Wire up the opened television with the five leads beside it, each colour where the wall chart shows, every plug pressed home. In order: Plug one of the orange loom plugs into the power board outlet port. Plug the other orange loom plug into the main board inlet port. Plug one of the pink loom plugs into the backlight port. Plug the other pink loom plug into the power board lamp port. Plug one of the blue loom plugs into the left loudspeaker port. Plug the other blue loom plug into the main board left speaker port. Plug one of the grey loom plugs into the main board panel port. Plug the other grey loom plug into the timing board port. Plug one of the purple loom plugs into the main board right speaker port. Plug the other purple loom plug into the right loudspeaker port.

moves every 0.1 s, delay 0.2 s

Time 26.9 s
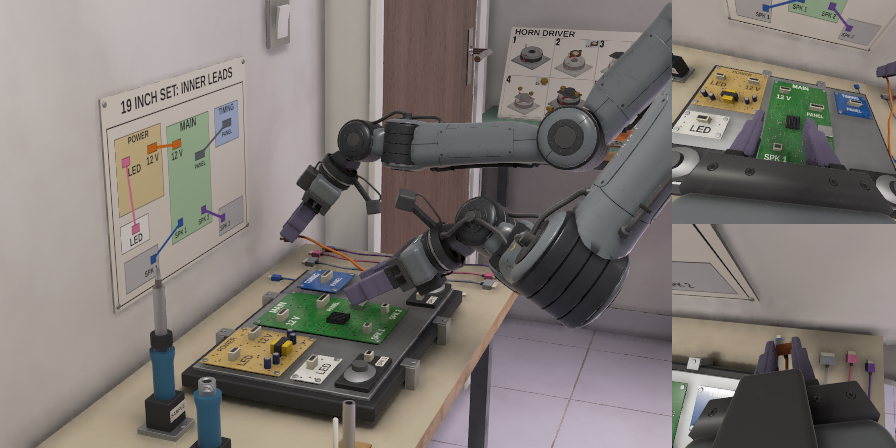C518 R478638680440579509509495599023e592587633 L507633594421553531536500593054e560589494

R503444503519494501500e511505515
R505448497520492502500
R509458488521489504500
R513472475520485506500
R516485465518482507500
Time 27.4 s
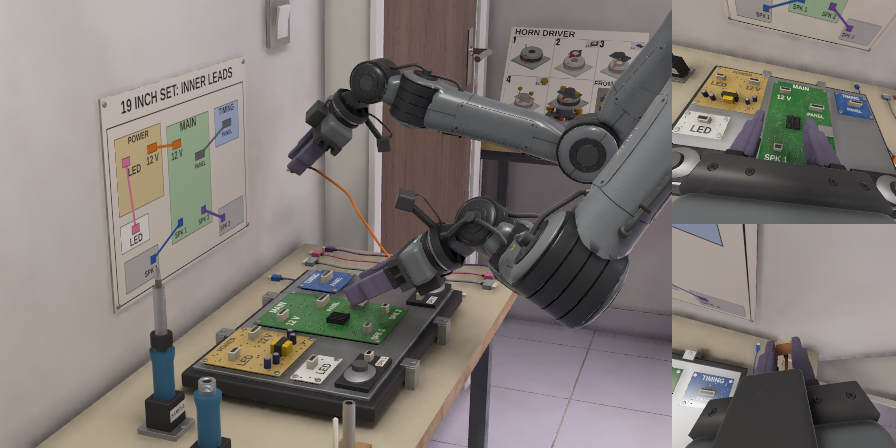C518 R482605681434569531497457590023e603593641 L507633594421553531536500593054e560589494

R517492461517481507500
R517495461517481507500
R517498461518481508500
R516498463517481508500e537507508
R514489470513485506500
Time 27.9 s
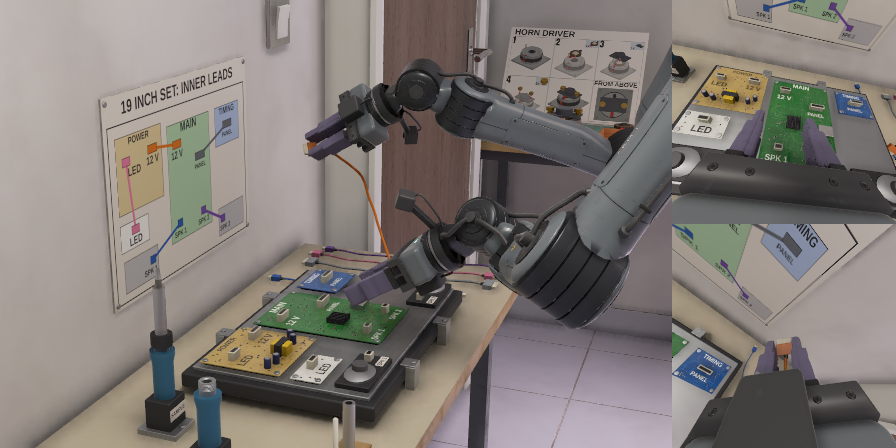C518 R490598664419551527479430569023e620600644 L507633593421553531536500593054e560589494

R509476478509490504500
R502466486504494502500
R497460491501498501500
R494457488
R492458482
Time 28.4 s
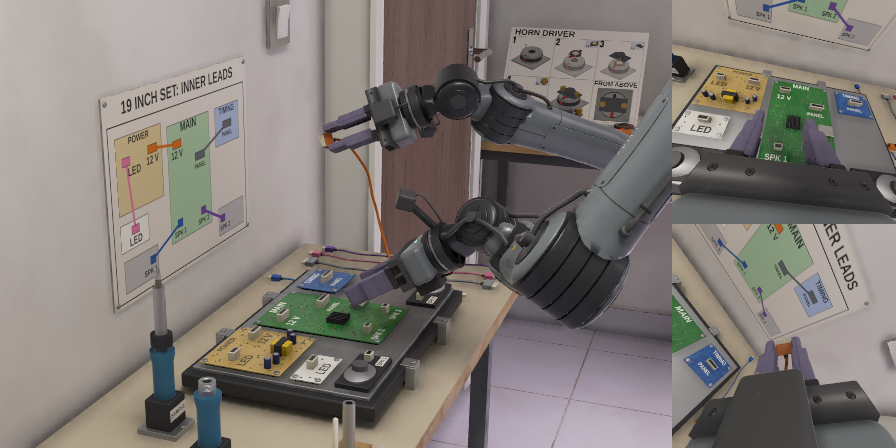C518 R496586649409538516473416546023e628601648 L507633594421553531536500593054e560589494

R490465475
R487474468
R485486461
R483495456
R481500450
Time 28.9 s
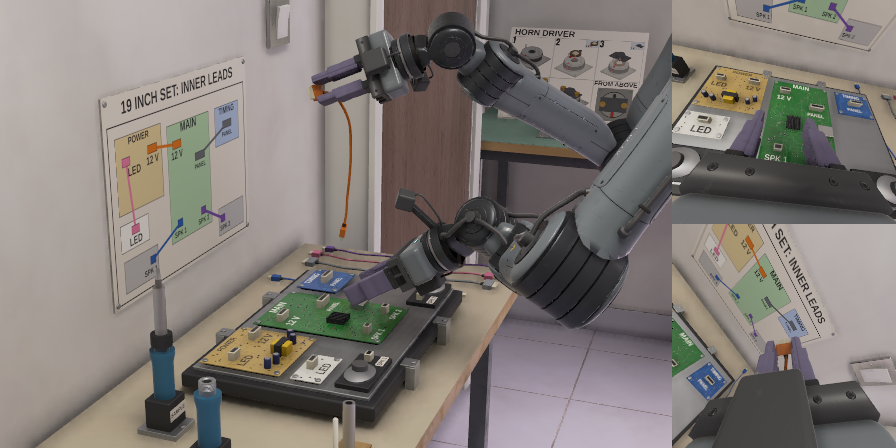C518 R491568637409538516473415546023e615596650 L507633594421553530536500593054e560589494

R479500445
R479500445
R480500448
R483500453
R486500459
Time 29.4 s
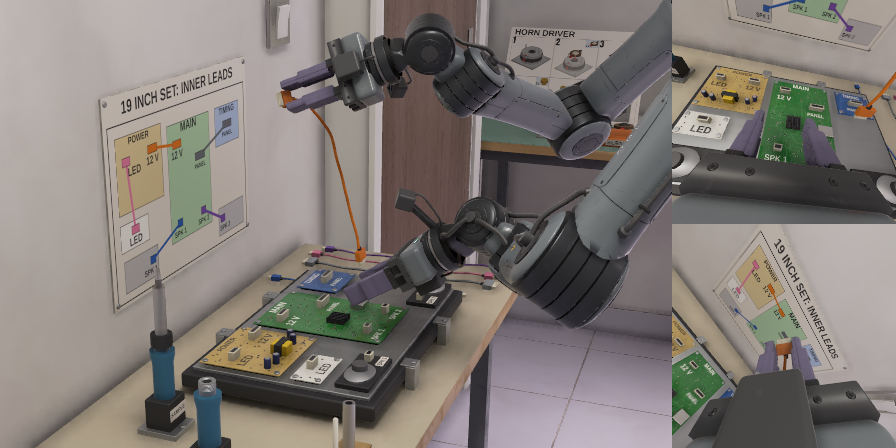C518 R480567607409538516473415546023e588581648 L507633594421553530536500593054e560589494

R488500467
R490500473
R493500480
R495500486
R497499493
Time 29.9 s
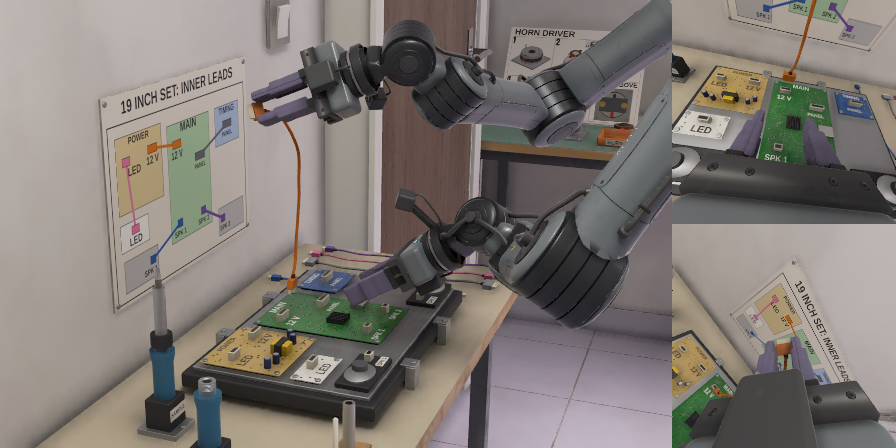C518 R473567588409538516473415546023e579575636 L507633594421553530536500593054e560589494

R499499497
hold
R500501500
hold
hold
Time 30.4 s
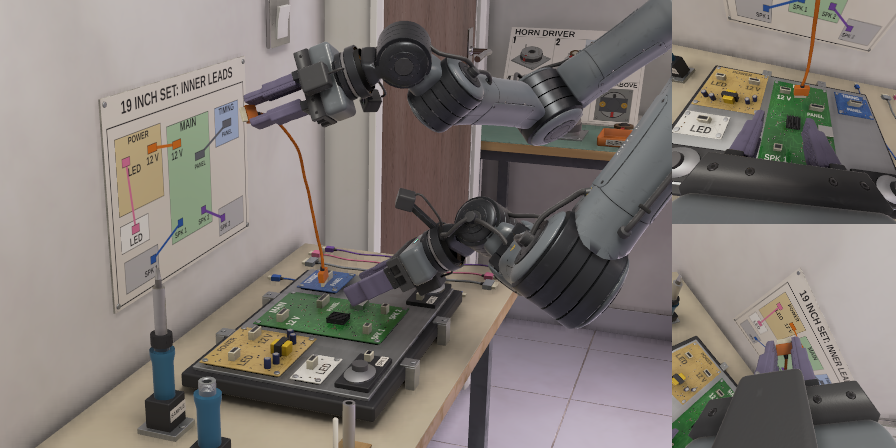C518 R471567585409538516473415546023e578574634 L507633594421553531536500593054e560589494

hold
hold
hold
hold
hold
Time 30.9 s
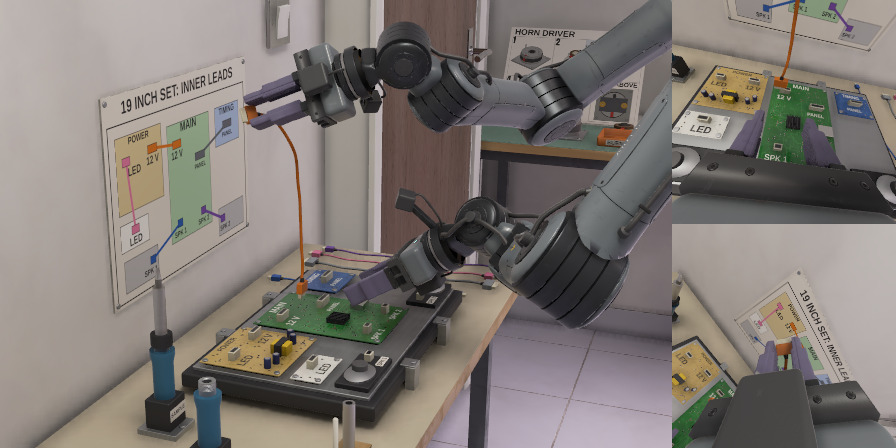C518 R471567585409538516473415546023e578574634 L507633594421553531536500593054e560589494

hold
hold
hold
hold
hold
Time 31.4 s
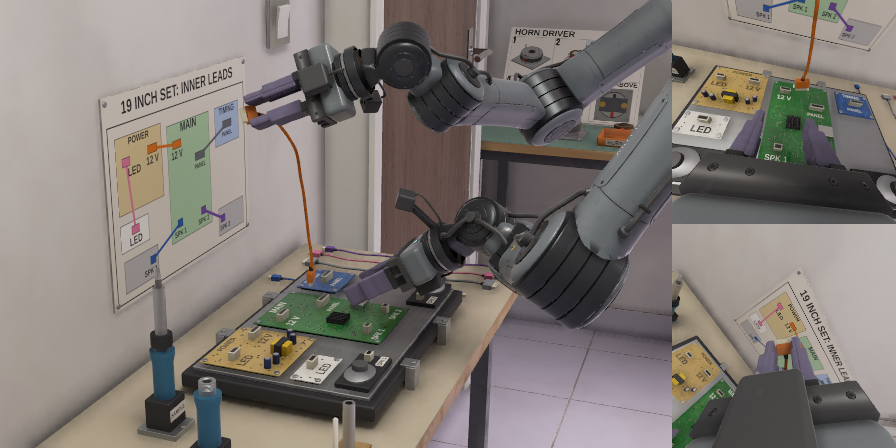C518 R471567585409538516473415546023e578574634 L507633594421553531536500593054e560589494

hold
hold
hold
hold
hold
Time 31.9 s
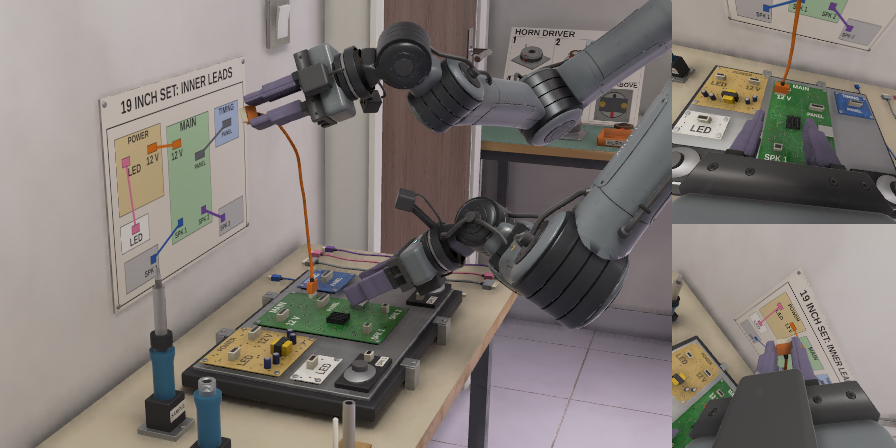C518 R471567585409538516473415546023e578574634 L507633594421553531536500593054e560589494

hold
hold
hold
hold
hold
